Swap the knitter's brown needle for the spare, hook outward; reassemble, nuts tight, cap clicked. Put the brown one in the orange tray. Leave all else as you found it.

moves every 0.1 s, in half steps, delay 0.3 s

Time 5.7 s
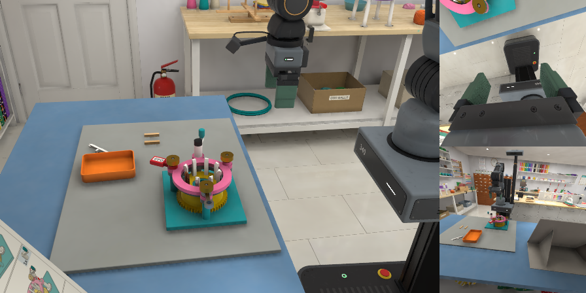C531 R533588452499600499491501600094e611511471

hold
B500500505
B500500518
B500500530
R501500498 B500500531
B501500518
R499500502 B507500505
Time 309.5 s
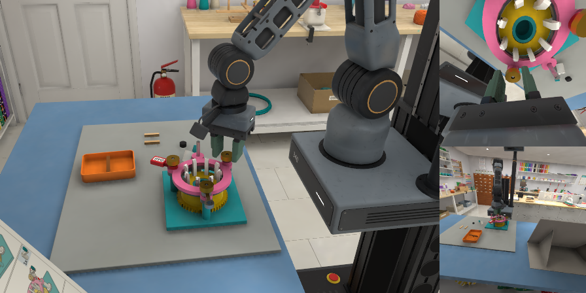C531 R507616436500600500402500518033e567511460

R500500500500376500500
R500500500501374498500
R500498500499382497467
R500500500498426499500
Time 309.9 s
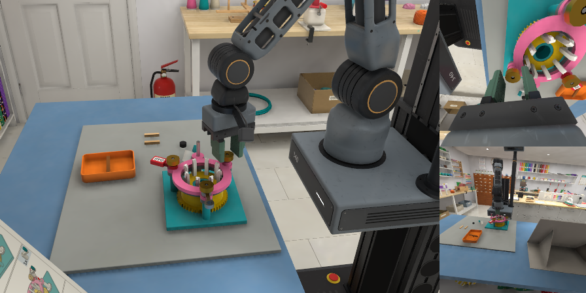C531 R507616436500600500424500435033e567511460

R499500502500472500500
hold
R500500500500500500500
R500500500
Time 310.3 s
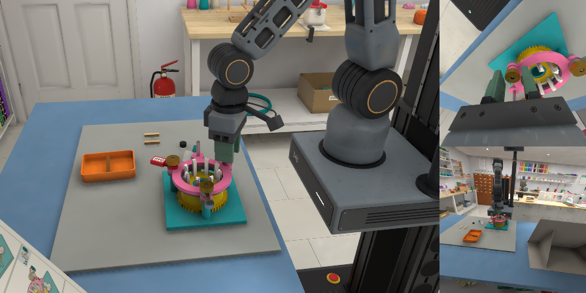C531 R507616436500600500470500405031e567511460

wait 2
R500500500500550500500
R500500500499600502500
R500500500501622503500
R500500500501624503500
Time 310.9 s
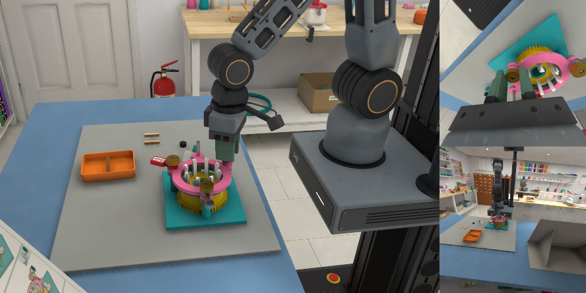C531 R507616436500600501471501404025e567511460

R500500500502624501500
R500500500500624500500
R500500500500624500500
R500500500501626503500
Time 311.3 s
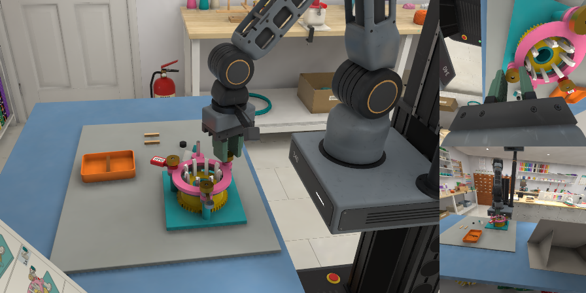C531 R507616436500600500407500464025e567511460

R500500500501626503500
R500500500502624501500
R500500500502624501500
R500500500501624503500
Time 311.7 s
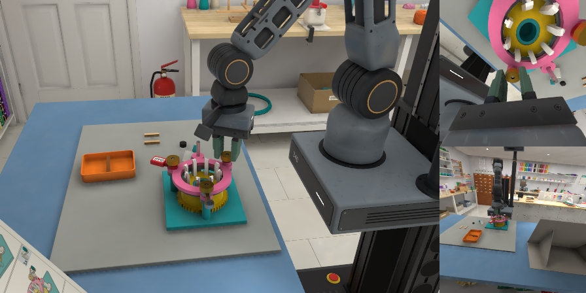C531 R507616436500600500414500550025e567511460

R500500500501624503500
R500500500502624501500
R500500500502626501500
R500500500502626501500
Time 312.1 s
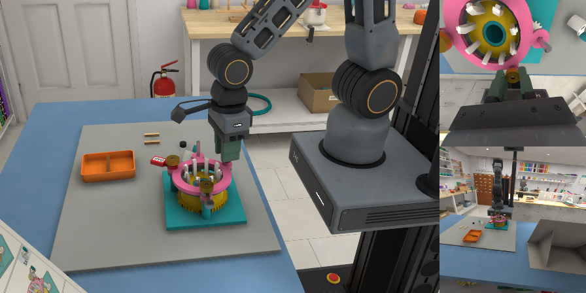C531 R506616436500600500486500599025e567511460

R500500500502624501500
R500500500502624501500
R500500500502626501500
R500500500502626501500
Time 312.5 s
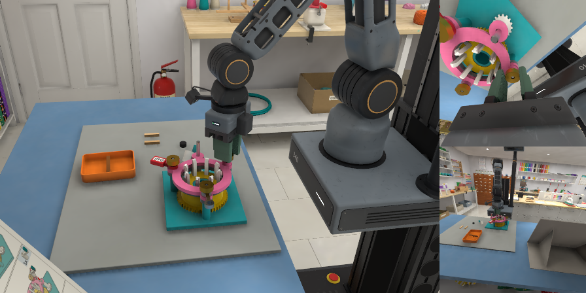C531 R507616436500600500569500573025e567511460

R500500500502624501500
R500500500502624501500
R500500500502624501500
R500500500502616501510
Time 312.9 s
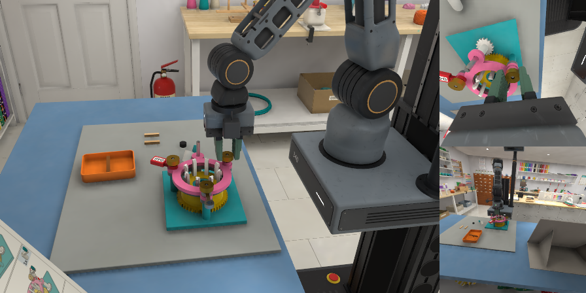C531 R507616436500600500600500491025e567511460

R500500500502576501508
hold
hold
hold
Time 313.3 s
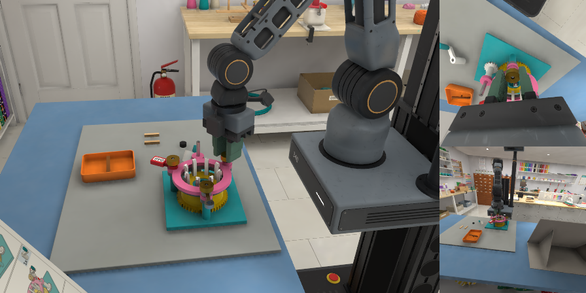C531 R507616436501600500560499420025e566511460

hold
R500500500500492500500
R500500500500450500500
R500500500500404500500
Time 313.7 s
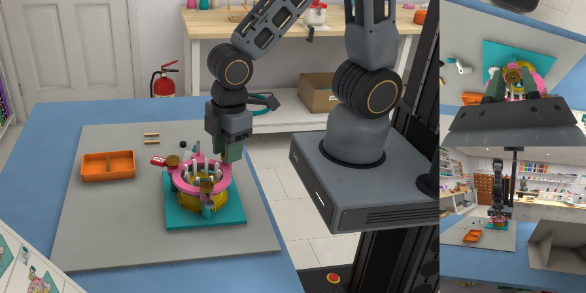C531 R507616436501600500556500417033e566511460

R500498500498382499500
R500498500498376499500
R500500500498376499500
R500500500500376500500
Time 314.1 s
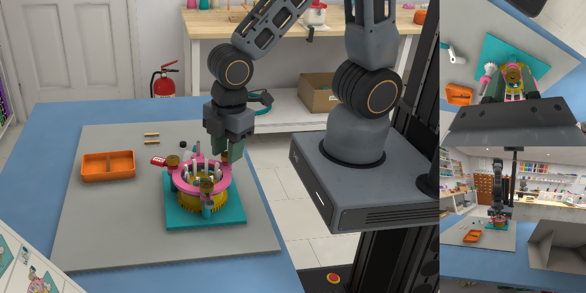C531 R507616436500600501581500441033e566511460

R500500500501376498500
R500500500501376498500
R500500500499374497500
R500500500498374499500
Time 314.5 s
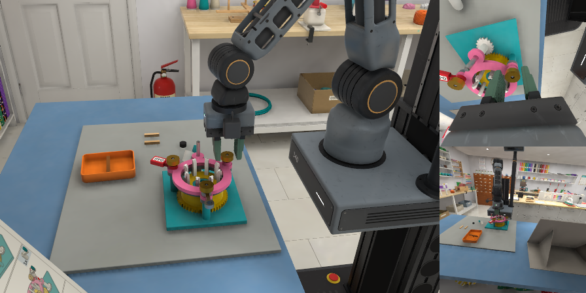C531 R507616436500600500593500536033e567511460

R500500500498376499500
R500500500498376499500
R500500500501376498500
R499500502501374498500
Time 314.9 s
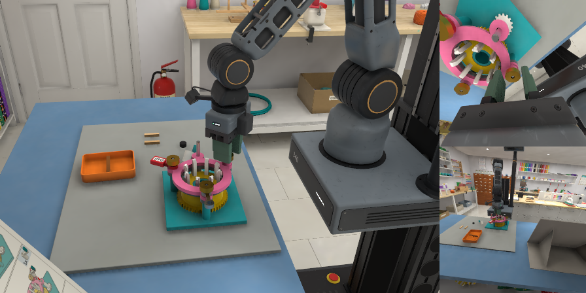C531 R507616436500600500540500592033e567511460

R500500500501376498500
R500500500498376499500
R500500500498376499500
R500498500498374499500
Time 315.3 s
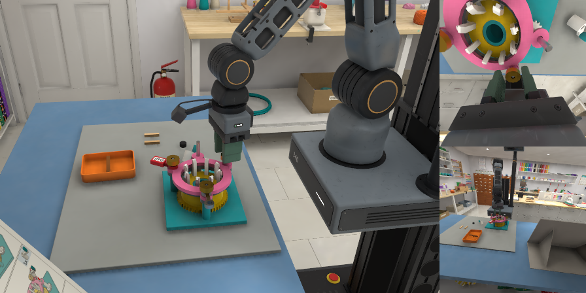C531 R507616436500600501443500582033e567511460

R500498500500374500500
R500500500500376500500
R500500500501376498500
R500500500501376498500
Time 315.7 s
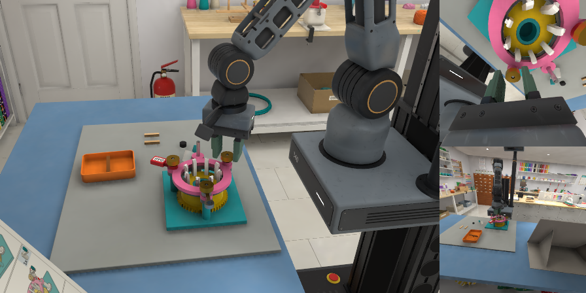C531 R507616436500600500402500518033e567511460

R500500500499374497500
R500500500498384499467
R499500502498426499500
R500500500500470500500
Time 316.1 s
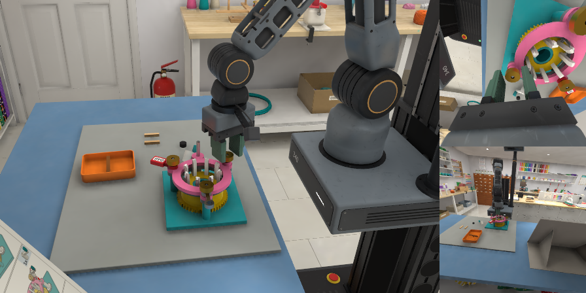C531 R507616436500600501432500427033e567511460

hold
hold
hold
hold
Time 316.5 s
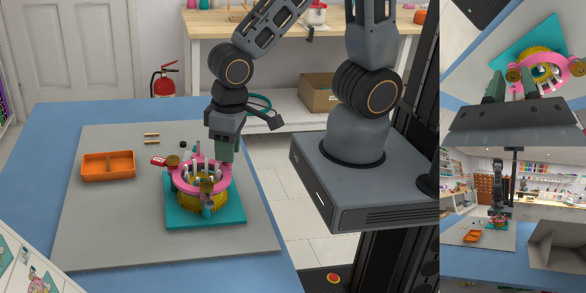C531 R507616436500600500471500404027e567511460

hold
R500500500500548500500
R500500500500594500500
R500500500501614503500
R500500500501614503500
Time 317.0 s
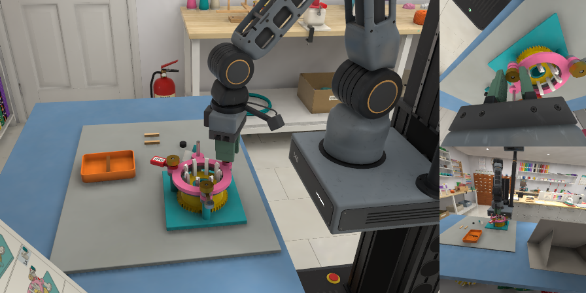C531 R507616436500600500468500405026e567511460

R500500500500614500500
R500500500500616500500
R500500500502616501500
R500500500502616501500
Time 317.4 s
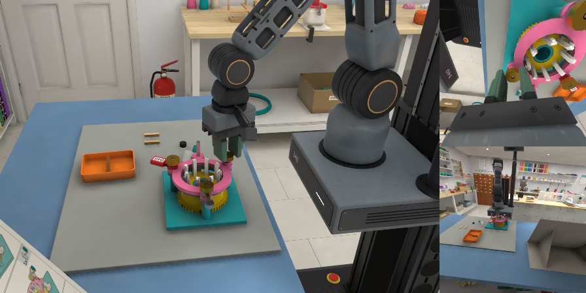C531 R507616436500600500406500467025e567511460

R500500500501616503500
R500500500501616503500
R500500500501616503500
R500500500502616501500
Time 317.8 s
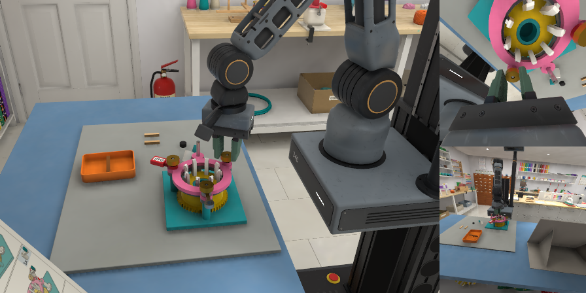C531 R507616436500600500408500539025e566511460

R500500500502616501500
R500500500501614503500
R500500500501614503500
R500500500502616501500
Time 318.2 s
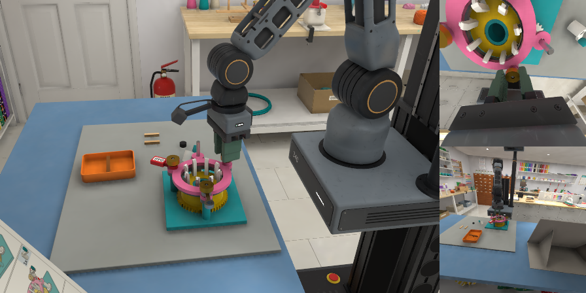C531 R506616436500600500477500597025e566511460

R500500500500616500500
R500500500502610501500
R500500500502586501500
R500500500500558500500
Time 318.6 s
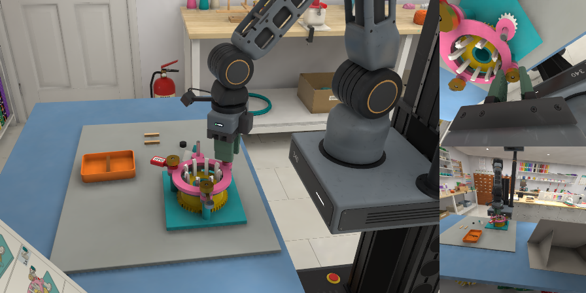C531 R506616436500600500548500588025e567511460

R500500500500544500500
R500500500500542500500
R500500500500540500500
R500500500500540500500
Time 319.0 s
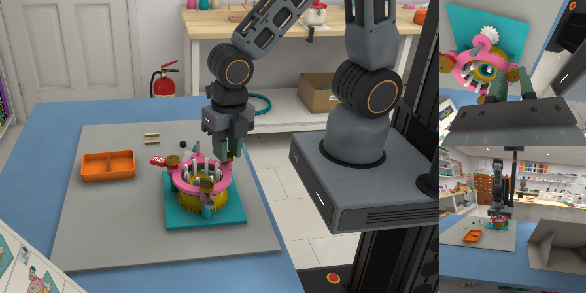C531 R507616436500600500589500546025e567511460

R500500500500540500500
R500500500502540501500
R500500500502532501500
R500500500500522500500
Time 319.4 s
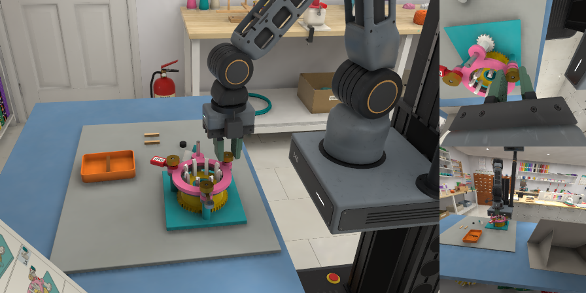C531 R507616436500600500597500522025e567511460

R500500500500494500500
hold
hold
hold
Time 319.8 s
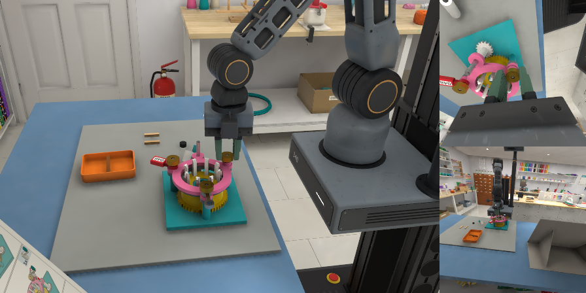C531 R507616436500600500600500506025e566511460

hold
R500500500500498500510
R500500500500498500508
hold
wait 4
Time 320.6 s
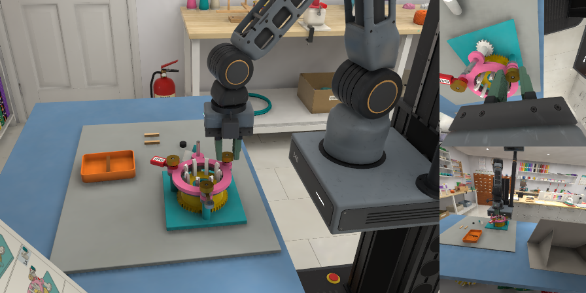C531 R507616436500600501600500509028e566511460

hold
R500492500
R497480503498502499497
R489458515492508504500
R478448528483514507500
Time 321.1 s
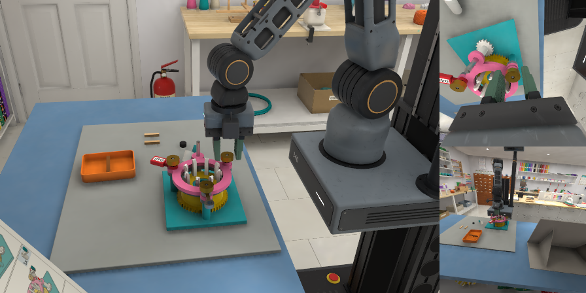C531 R507615436500600501600500510033e567511460

R468468544473522510500
R460500556466528512500
R456526561463530510500
R456534561463528509500
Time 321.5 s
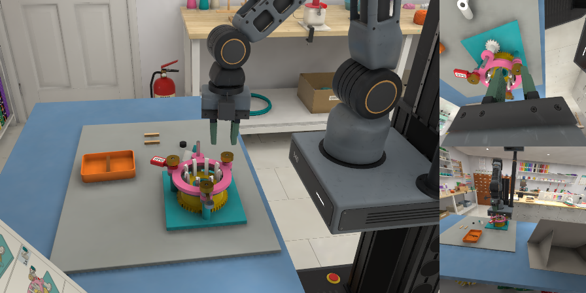C531 R503607442496599489600504500030e572510464

R458540562464528507500
R458542560462528506500
R459548558463526504500
R460554554465524503500
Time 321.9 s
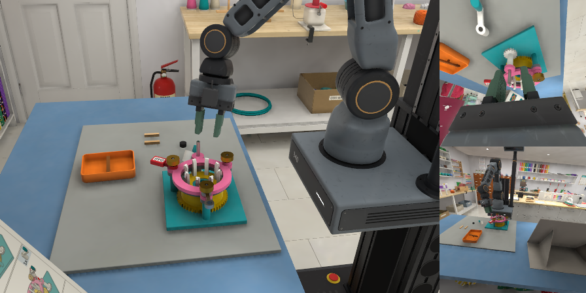C531 R493613455485592465597507478030e564512468

R469558540472518501500
R482556528481512500500
R492538512
R497520503497502501500
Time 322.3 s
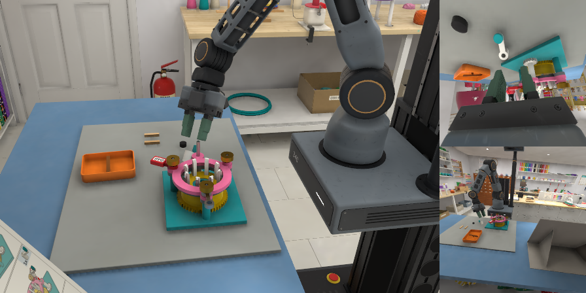C531 R485624466476581446592501461030e548518477

hold
R502502501
hold
hold
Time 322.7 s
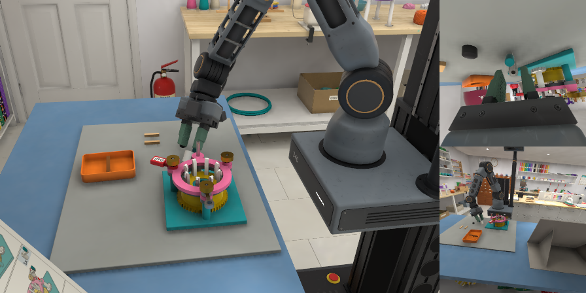C531 R484630467475579444591500458030e543522480

R498510493
R494520485
R493524483500502500500
R494520485
hold
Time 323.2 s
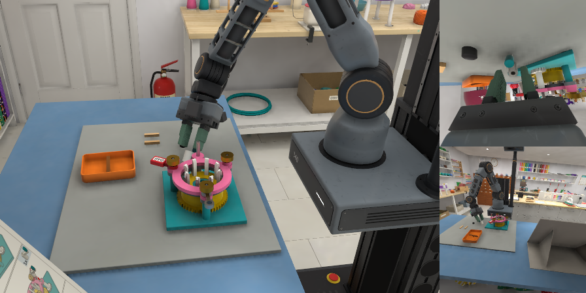C531 R484630467474579444591500458030e543522480

R499504497
hold
R500500500502500501470
hold
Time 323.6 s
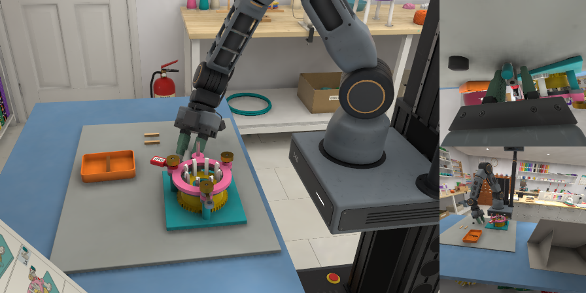C531 R483635464474579444590500457030e540524480

R500498500500500500500
hold
hold
hold
hold
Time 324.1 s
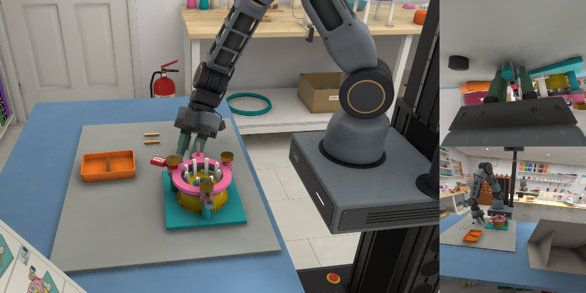C531 R483635464474579444590500457018e540524479

hold
R500496500
R501486498
R503464491509498499500
R507442479518494496500
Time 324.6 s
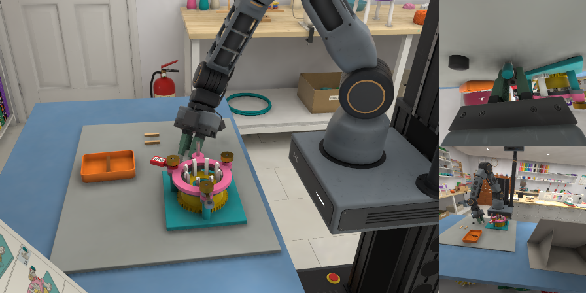C531 R483634464474579444590500457017e540524479

R511430468528490493500
R514430465533490490500
R513430462536490489500
R513432462534488488500
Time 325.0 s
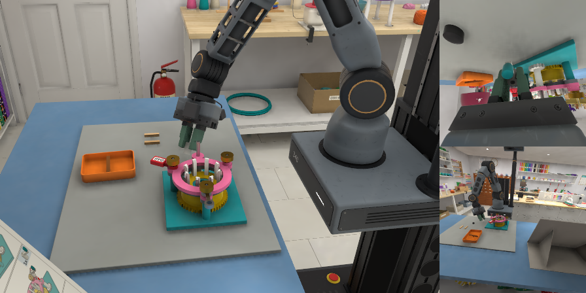C531 R484624460478585453592502461017e550517473

R513434462534488488500
R515438463536488487500
R515446461537488485500
R514464460535488484500
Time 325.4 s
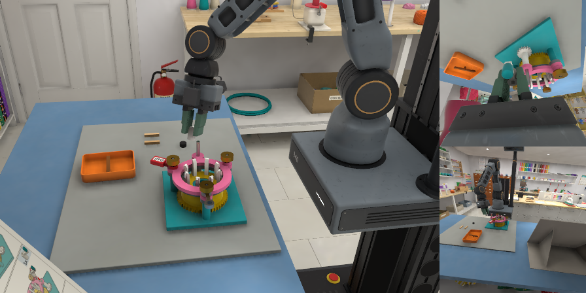C531 R487609452488596474595504469017e562512466

R510500472527490490500
R508532484515494493500
R504534493
R501518498
